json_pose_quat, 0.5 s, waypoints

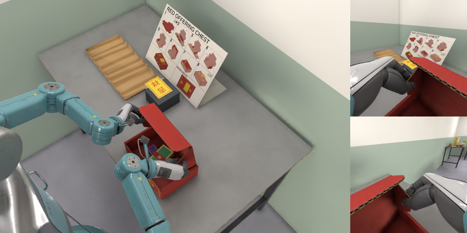R 566 -120 189, 65 28 -71, 39 -92 0, 0, tips 18 39 124, 22 54 127, 4 50 123. L 566 115 189, 65 -26 -71, -38 -92 -1, 0, tips 17 -39 124, 20 -55 126, 4 -51 124. Base. Camera 268 -492 1173, 33 46 -83, 80 -60 -1
{"right": {"position": [0.566, -0.120, 0.189], "rotation": [0.076, -0.905, -0.187, -0.375], "gripper": 0.000, "thumb": [0.018, 0.039, 0.124], "index": [0.022, 0.054, 0.127], "middle": [0.004, 0.050, 0.123]}, "left": {"position": [0.566, 0.115, 0.189], "rotation": [0.070, 0.907, -0.183, 0.372], "gripper": 0.000, "thumb": [0.017, -0.039, 0.124], "index": [0.020, -0.055, 0.126], "middle": [0.004, -0.051, 0.124]}, "base": [0.000, 0.000, 0.000]}

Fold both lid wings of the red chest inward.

{"right": {"position": [0.529, -0.116, 0.140], "rotation": [0.110, -0.831, -0.176, -0.516], "thumb": [0.017, 0.059, 0.115], "index": [0.020, 0.035, 0.119], "middle": [0.005, 0.049, 0.123]}, "left": {"position": [0.528, 0.111, 0.139], "rotation": [0.110, 0.834, -0.173, 0.512], "thumb": [0.017, -0.057, 0.117], "index": [0.020, -0.037, 0.119], "middle": [0.004, -0.050, 0.124]}}
